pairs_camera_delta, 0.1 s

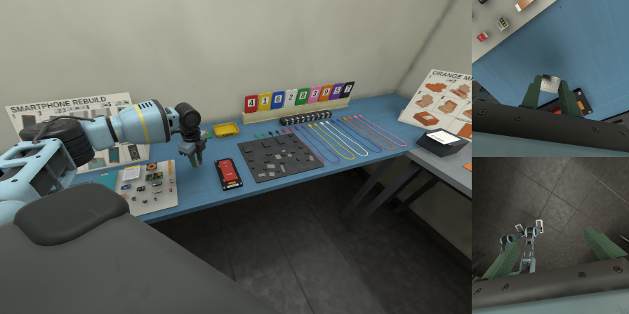R 458 204 130, 0 73 68, 88 32 -35, 110. L -159 18 701, 0 73 68, 45 -61 65, 29. Base. Head 29 43. Camera 1380, 0 -73 -68

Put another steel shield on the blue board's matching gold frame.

R: position x=-1 y=+0 z=+0 rotation rx=+0.0 ry=+0.0 rz=+0.0 | L: position x=-1 y=+0 z=+1 rotation rx=-0.1 ry=+0.0 rz=+0.0 grip=-4 | base forward=-7 left=+29 turn_left=+4.8
